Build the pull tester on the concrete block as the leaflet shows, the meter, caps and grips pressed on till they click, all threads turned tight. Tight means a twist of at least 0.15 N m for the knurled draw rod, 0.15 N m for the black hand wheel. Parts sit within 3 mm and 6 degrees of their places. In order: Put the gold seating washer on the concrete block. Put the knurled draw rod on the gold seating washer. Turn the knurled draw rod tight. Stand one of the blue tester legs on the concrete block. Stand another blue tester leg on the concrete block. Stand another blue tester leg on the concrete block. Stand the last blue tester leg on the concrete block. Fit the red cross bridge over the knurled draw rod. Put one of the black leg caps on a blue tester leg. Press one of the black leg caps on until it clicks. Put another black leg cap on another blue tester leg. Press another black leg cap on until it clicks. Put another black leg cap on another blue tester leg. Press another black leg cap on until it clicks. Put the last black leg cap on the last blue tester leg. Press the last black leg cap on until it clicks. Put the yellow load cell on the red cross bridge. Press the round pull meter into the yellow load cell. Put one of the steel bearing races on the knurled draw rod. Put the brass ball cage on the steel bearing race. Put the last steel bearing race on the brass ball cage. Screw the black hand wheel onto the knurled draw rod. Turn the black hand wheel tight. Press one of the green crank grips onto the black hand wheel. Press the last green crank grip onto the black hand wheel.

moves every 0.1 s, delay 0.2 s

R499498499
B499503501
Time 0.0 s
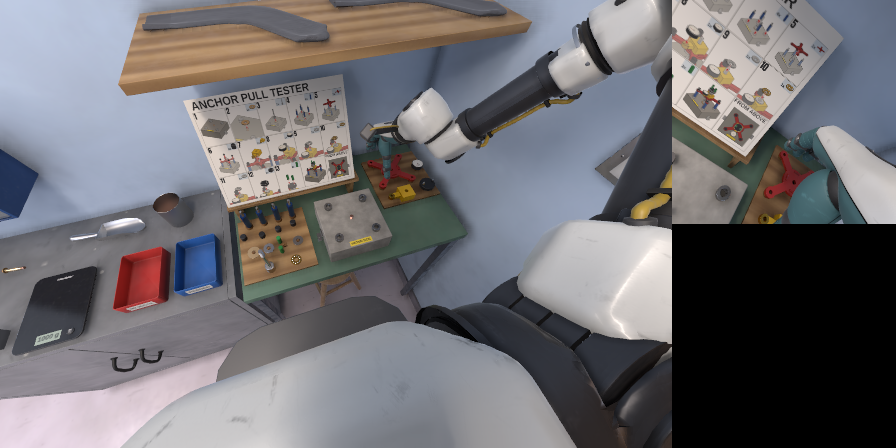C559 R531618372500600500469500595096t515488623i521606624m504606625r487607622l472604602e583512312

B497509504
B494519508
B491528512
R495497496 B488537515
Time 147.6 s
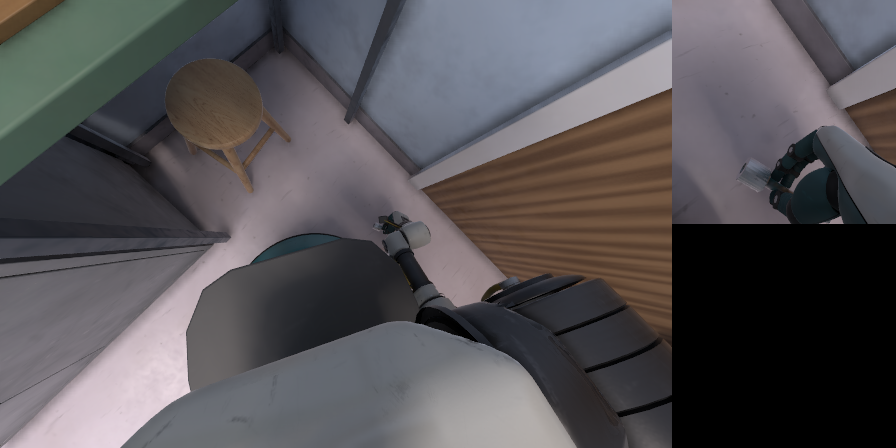C581 R585721257482592465537539584005t514535624i523555625m507556625r490543556l478542551e580610197

R499497500
R499494501
R499491502e499494502
R500487502e498489503
R499482503501500500500e497484503
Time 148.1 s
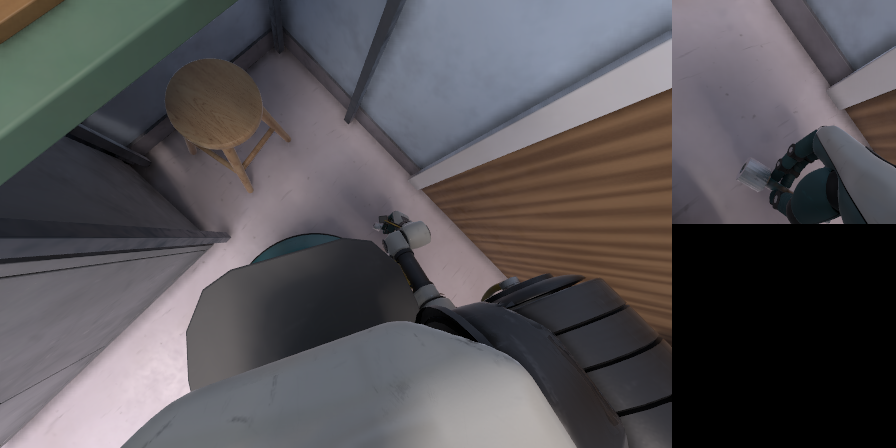C581 R585720257482592465537539584005t514535624i523555625m507556625r490543556l478542551e580609196

R500480500e497482502
R500477501t505528488i498487495e497479502
R500474501e498476502
R499471500500500500500e499475500
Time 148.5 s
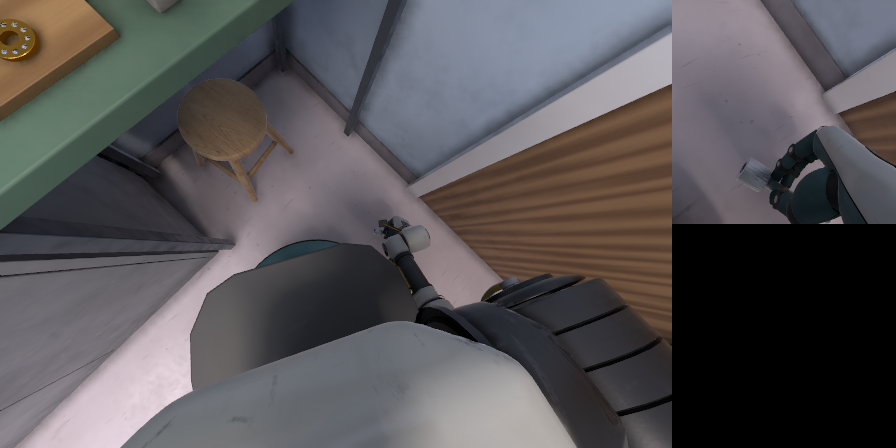C580 R583724264483592466536538585005t514535624i523555625m507556625r490543556l478542551e578615203

R499469500e500474498
R500472500e499475500
R500474500e499476502
R500476499e498476502
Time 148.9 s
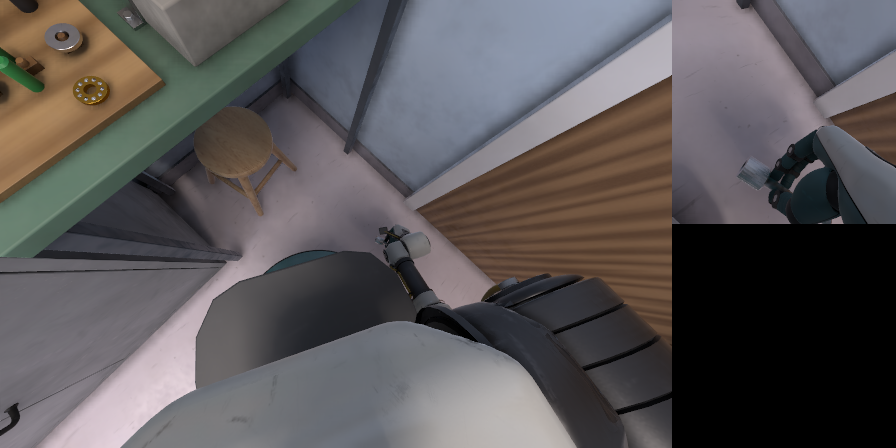C578 R580727272483592466536538585005t515535624i524555625m507555625r490543556l478542551e576619210

R500475500e498476502
R500475500e498476502
R500476500e498476503
R500476500e498476502
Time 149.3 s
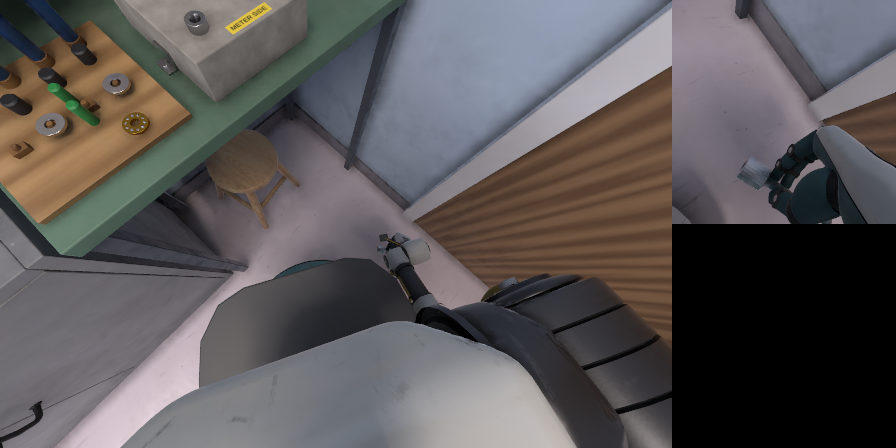C575 R578731280483592466535538585005t515535624i524555625m507555625r490543556l478542551e574623217

R500477499e498477502
R499476499e498477502
R500475499e499476501
R500475500e499476501
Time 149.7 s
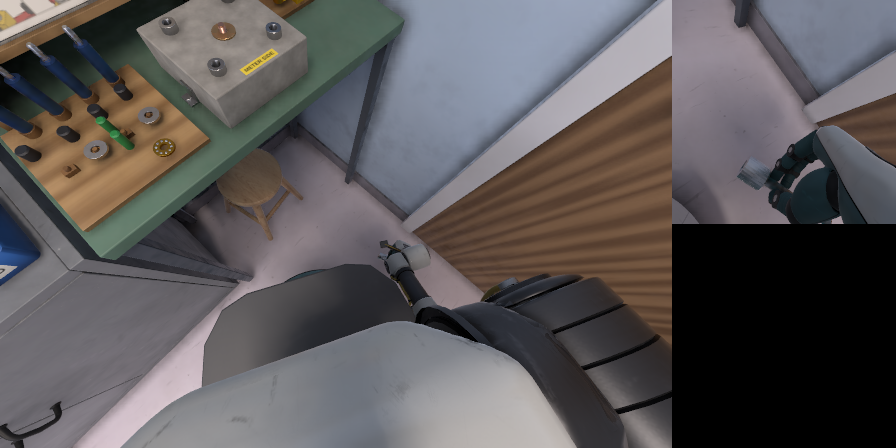C572 R576735286483592466535538586005t516535624i524555625m507555625r490543556l478542551e571626224

R500476499e499477501
R500477499e499477501
R500478500e498478503
R500478499e499477503
